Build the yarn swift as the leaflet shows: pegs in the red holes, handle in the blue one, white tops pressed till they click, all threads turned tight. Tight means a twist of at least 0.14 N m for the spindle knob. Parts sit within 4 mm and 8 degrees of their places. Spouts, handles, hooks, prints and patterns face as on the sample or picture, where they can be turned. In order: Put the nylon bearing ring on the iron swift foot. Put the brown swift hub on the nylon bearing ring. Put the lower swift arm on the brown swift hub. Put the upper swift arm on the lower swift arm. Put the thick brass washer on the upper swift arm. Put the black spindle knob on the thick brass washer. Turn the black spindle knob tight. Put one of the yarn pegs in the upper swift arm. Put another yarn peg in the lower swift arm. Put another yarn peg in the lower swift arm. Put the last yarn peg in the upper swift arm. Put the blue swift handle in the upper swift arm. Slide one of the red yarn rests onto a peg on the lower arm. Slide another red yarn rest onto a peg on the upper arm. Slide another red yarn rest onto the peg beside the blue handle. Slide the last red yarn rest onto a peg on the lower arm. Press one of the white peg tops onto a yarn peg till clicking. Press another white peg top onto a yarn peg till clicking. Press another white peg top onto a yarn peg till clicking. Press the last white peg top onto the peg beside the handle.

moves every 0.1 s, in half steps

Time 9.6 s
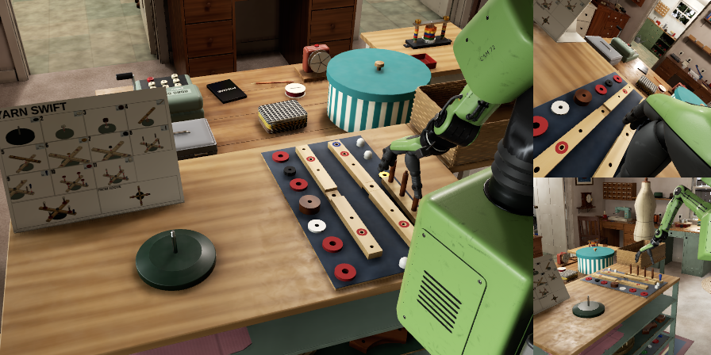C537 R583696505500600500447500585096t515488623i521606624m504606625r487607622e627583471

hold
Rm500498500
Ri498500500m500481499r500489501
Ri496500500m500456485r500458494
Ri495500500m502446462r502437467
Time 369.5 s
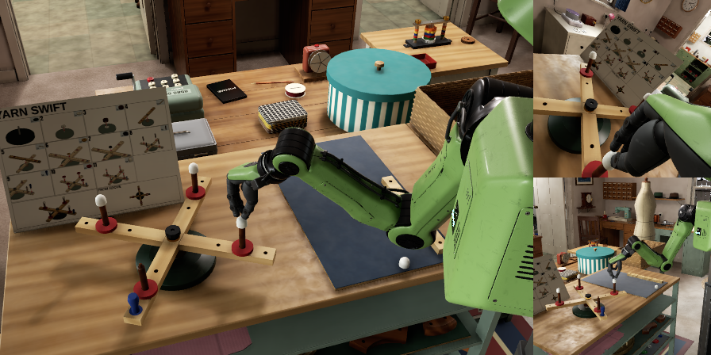C537 R495693472492600497430497571000t515537625i524551625m506553625r490540566e579685457

Rt500506500
Rt500504500m501500500
Rt500505498i499497499m500498498r500500499
Rt501509497i498495499m500495498r500500497
Rt501509497i498495499m499494498
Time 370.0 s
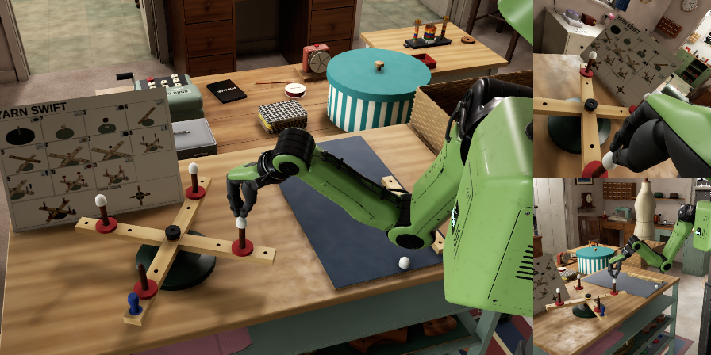C537 R495693472492600497430497571000t515542624i524550625m506550625r490540565e579685457

Rt500503499i499498500m500498500r500500497
Rm500499499r500500497
Ri500498499m500499499r500501498
hold
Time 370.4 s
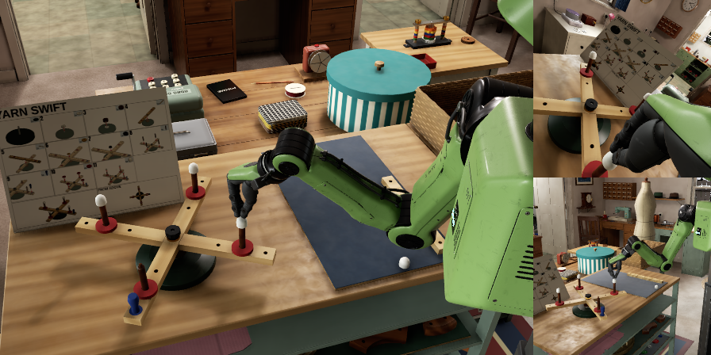C537 R495693472492600497430497571000t515541624i523550626m506550625r490541561e579685457

hold
R498500500503494494500t500505498
R498500500506486489500
R498504498506486489500
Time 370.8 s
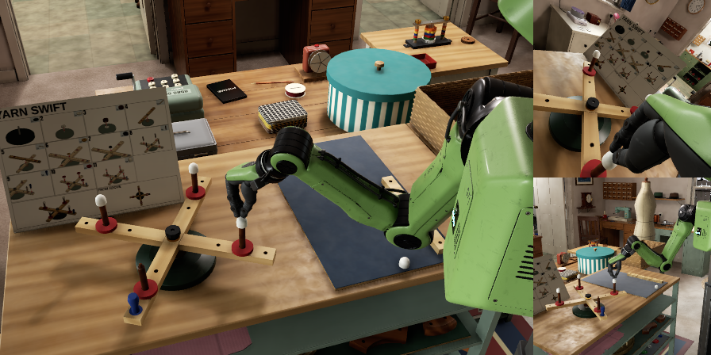C537 R495693472497600499426498568000t515542624i524550625m506550625r490541561e577685457

R500508500503492492500
R502512500
R506514499500498500500
R508516499
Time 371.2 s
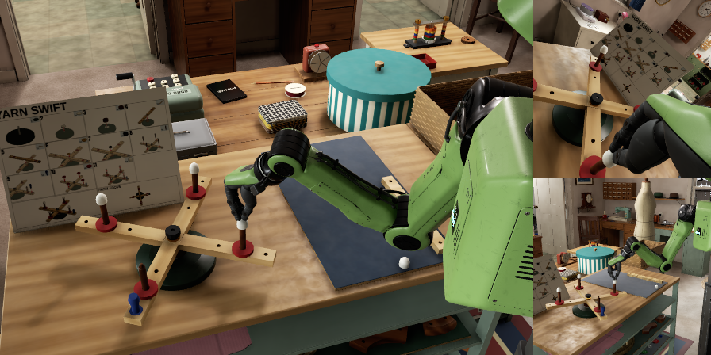C537 R495696472500600500424500565000t515542624i524550625m506550625r490541561e577685456

R506516499
R504522501
R504528501500498500500t501508498i499496499m500497500
R506536501r500500499
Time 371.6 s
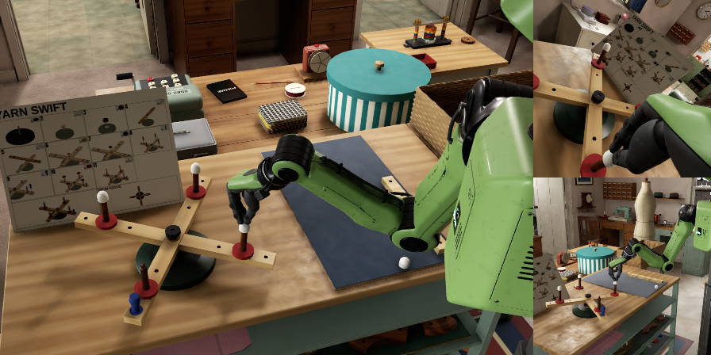C537 R496698472498600501423498564000t515540624i524549625m506548624r490541561e580686456

R506542503499498496500i499496499m500498500
hold
R501536506
hold
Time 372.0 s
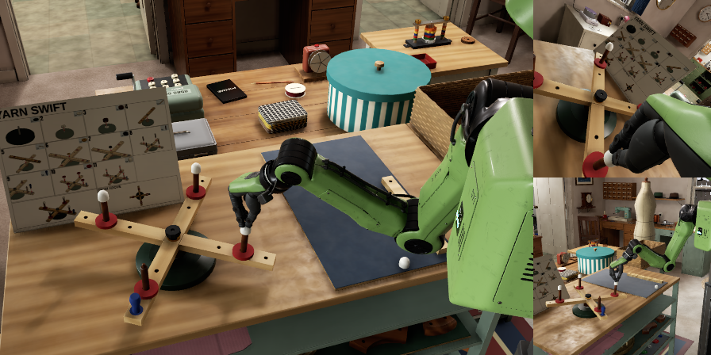C537 R497699471498600501422498563000t515540625i524549625m506546623r490541560e581686455

hold
hold
R499518510499502496500
R497504510499504496500
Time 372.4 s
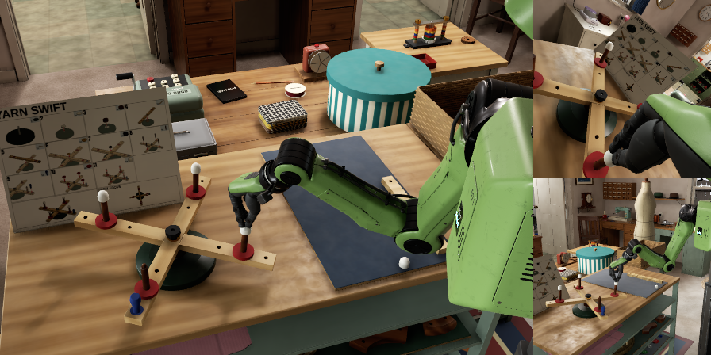C537 R497698471499600501423499563000t515541625i524549625m506546623r490541560e581686455

R495498509
R497492506
R497488504500502500500t500505499i499499500m500502501
R495486503m500501500r500500501
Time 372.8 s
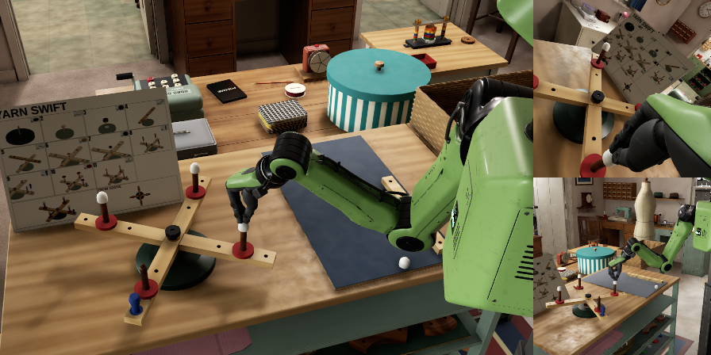C537 R496696472500600500424500565000t515541625i524549625m506548624r490541560e578685456

R494480501500502500500r500500502
R496476501
R498484500500502500500t500505498
R500494500t500506498i499498499m500499500
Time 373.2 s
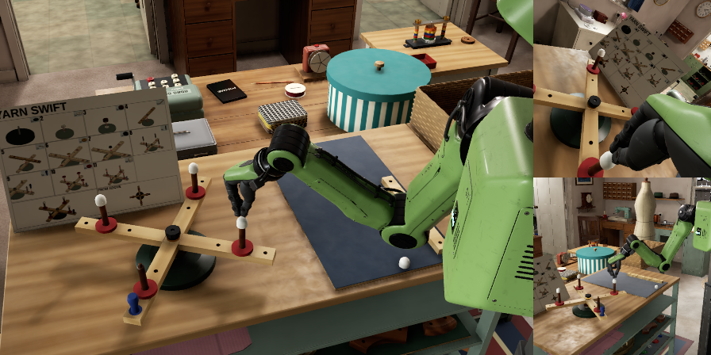C537 R495692473500600500424500566000t515542625i524550625m506549624r490541562e575684457

Rt500507498
Rt501508497i499497499m500498499r500500499
Rt501507497i500499499
Rt501505498m500499499r500500498
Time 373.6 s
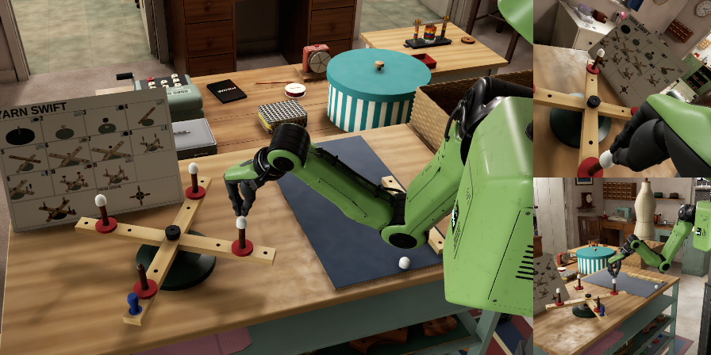C537 R495692473500600500425500566000t515541624i523549625m506549624r490541561e575684457

Rt500503499i500500499m500500501r500499500
Ri500501500m500501501r500500501
hold
Rt500503499r500500502
Rt500504499
hold
Ri501502500
hold
Rt500503499
hold
Rr500500501
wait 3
Ri501502500
hold
hold
Rt500502499i500503500
hold
Rt500503499
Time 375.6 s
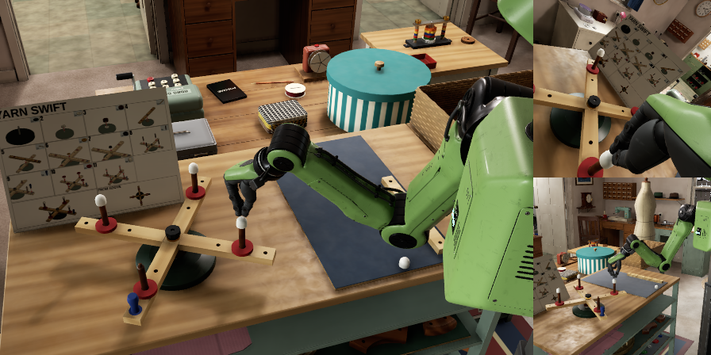C537 R495692473500600500425500566000t515540624i524548625m506549624r490541563e575684457

Rt500505498i501502500m500499499r500500499
hold
Rr500500498
R502496500i501503500
R512480502498508500500t499498499i502507501m500505501r499500500
R528466502496516499500t499488501i502516502m500515502r500500502
R552484504494526499500t499482500i501522500m501521501r500499504
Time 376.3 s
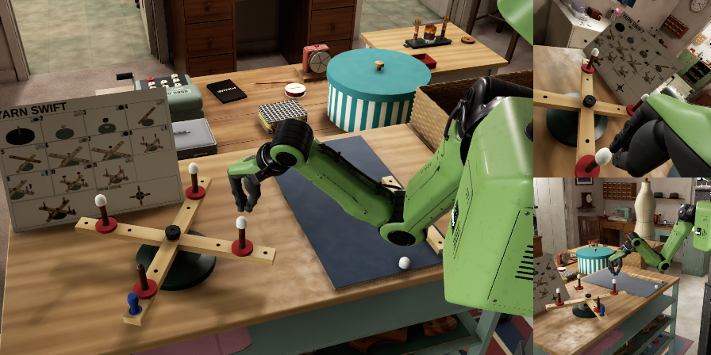C537 R498688473500600499429501570003t514537624i525554627m506555625r490541563e575684459

R574512507494532499500t500484500i500518499m500516500
R586530509494536497500i499511499r500500502
R588534507494536497500t501497500i499504500
R586536505494536497500
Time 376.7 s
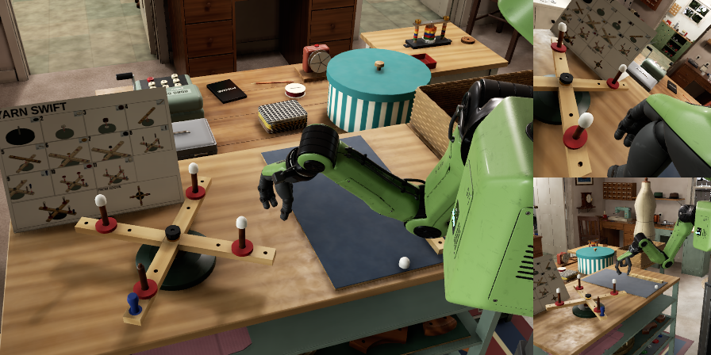C537 R515693474500600494449505586035t514522624i524572626m506571625r490540566e590683464

R586536505496538497500i499499499
R588536507497538495500
R588536507499536496500t500501500
R588536505499536496500
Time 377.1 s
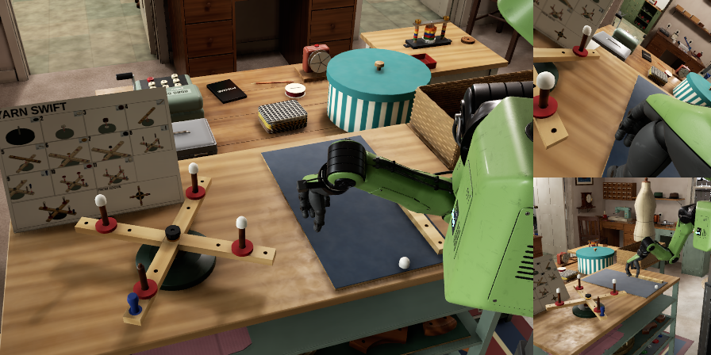C537 R535701475500600492475508597034t515522624i523571625m506571625r490540566e608679468

R586536505499538496500
R586536505501538496500
R584534504501536496500
R580534504503536496500
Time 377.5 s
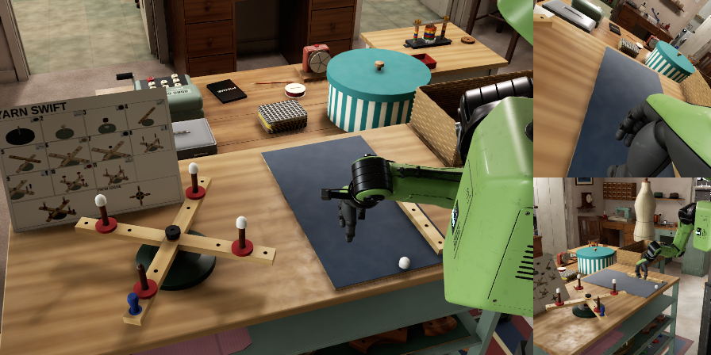C537 R554709476500600492503508600034t515522624i523571625m506571625r490540566e624672470

R578534503503538496500
R576532503505538497500
R576530503505536497500
R576532503507536497500
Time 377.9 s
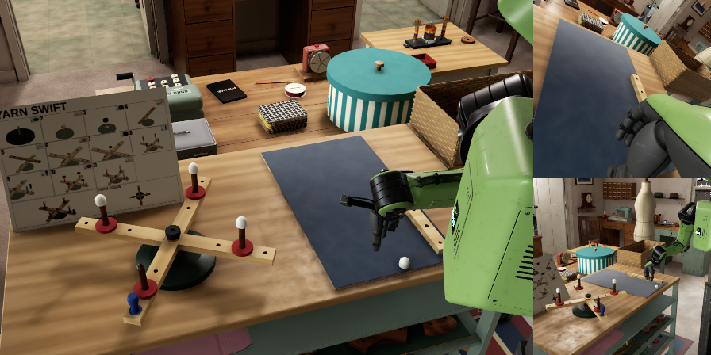C537 R571716477500600495531505595034t515522624i523571625m506571625r490540566e635666470

R576532503506536499500
R568528502506532499500
R555522500506526499500
R531512498504516501500
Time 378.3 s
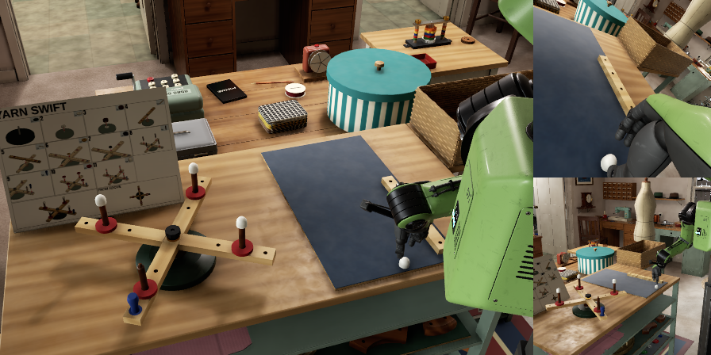C537 R586722478500600499553500585034t515522624i523571625m506571625r490540566e643660468

hold
R500500500
hold
R500502500
R498512500500508498500
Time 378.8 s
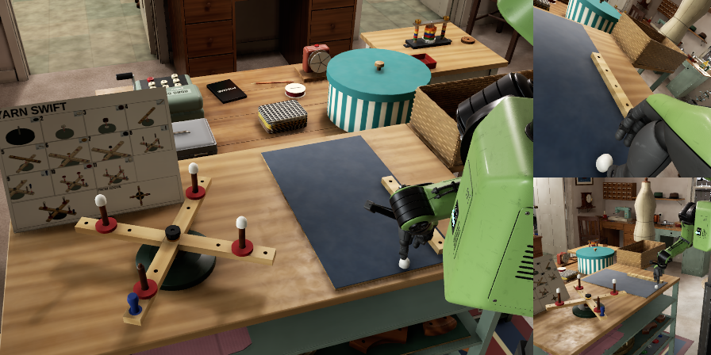C537 R587723478500600500555500584034t515522624i523571625m506571625r490540566e644660468

R496526497500516500500
R496534497500520500500
R498536500500520500500t500503500i500498500m500496500
R500532500500516500500t500504500i500497500m500495500
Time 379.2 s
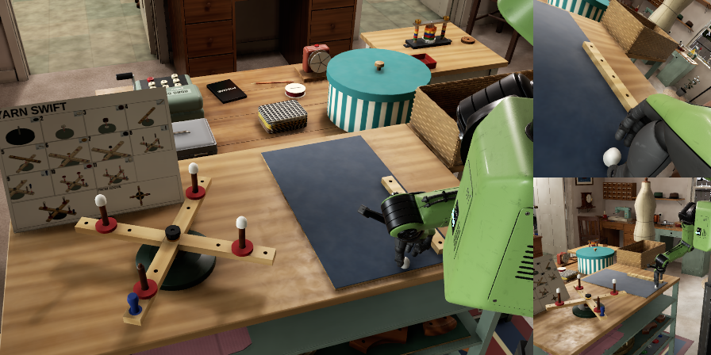C537 R586730478500600500566500575032t515523624i523571625m506570625r490540566e641666463

R500522500500512500500t500504500m500495500
R500510500t500503500i500497500
Rt500503500
R500500500i500497500
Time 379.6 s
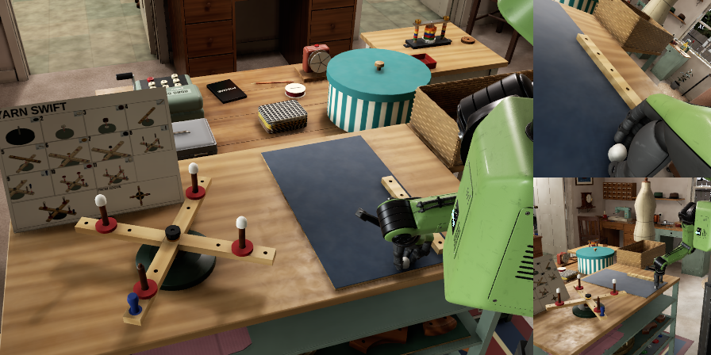C537 R586733478500600500570500572023t515528624i523567625m506565625r490540566e640668461

Ri500501501m500498500
Rt501506499i500499500m500495499r500500498
Rt500504500i500496500m500495500r500500499
Rt500498500m500501500
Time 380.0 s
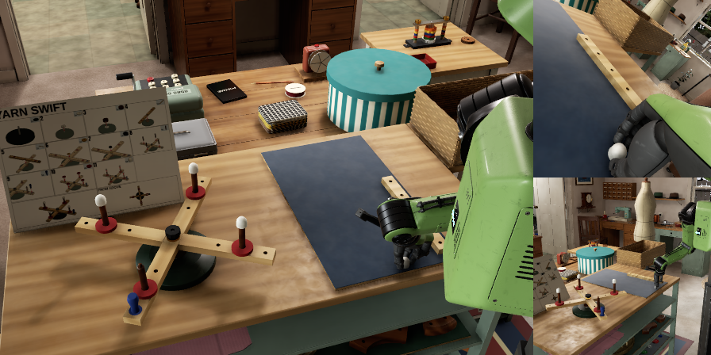C537 R586733478500600500569500572018t515530624i523564625m506562626r490540565e640668461

Ri500496500m500501500r500500501
Rt500504499i500500499m500497499
Rt501510498i500498499m500494498r500500498
Rt501509498r500500497
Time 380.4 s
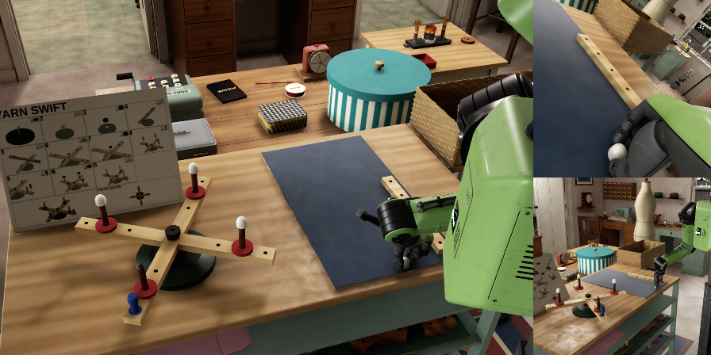C537 R586733478500600500569500572017t515531624i524563625m506562625r490540564e640668461

Rt500508498i499496499r500500497
Rt500508498r500500497
Rt500509498r500500497
Rr500500497
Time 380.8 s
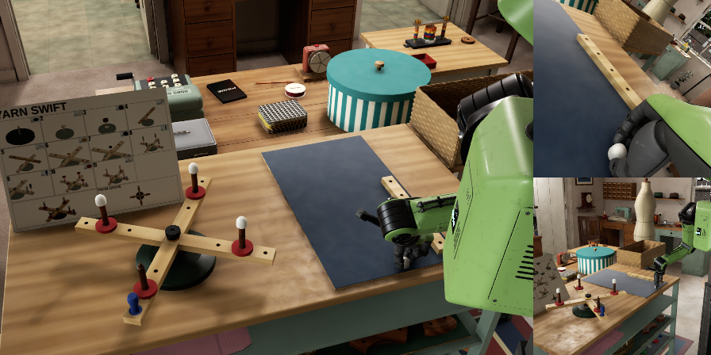C537 R586733478500600500569500572016t515531624i523563625m506561625r490540560e640668461

Ri500496499m500495499r500501497
R500498500t500510497i500495499m500495498r500501497
R500486500498490498500m500494498
R500472500497480495500t501511497r500501498
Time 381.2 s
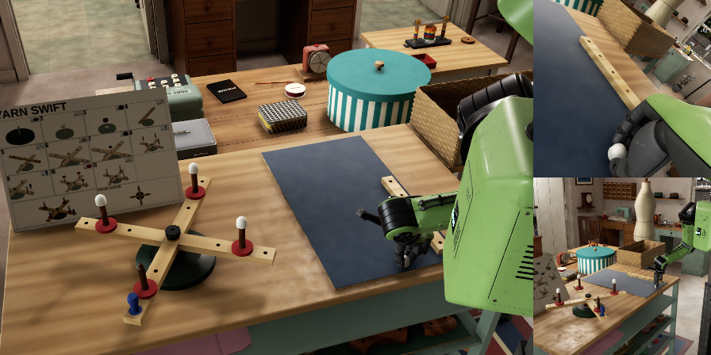C537 R586730478501600499566500575016t515531624i524563625m507561625r490541557e640667462

R498468502495472493500
R496472501493468491500r500501499
R496474501494468489500t501512497i499495499m499494498
R496474501494466487500r500501500
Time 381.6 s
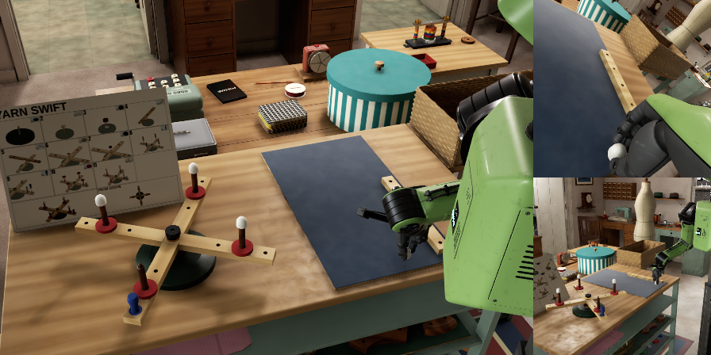C537 R586724478509599496546500589016t515531624i524563625m506561625r490543556e642663467

R496474501494466487500i499494498
R496474499494466487500m500493497
R496476499494468487500
R494476499494468487500t500510497i499496499m500495498
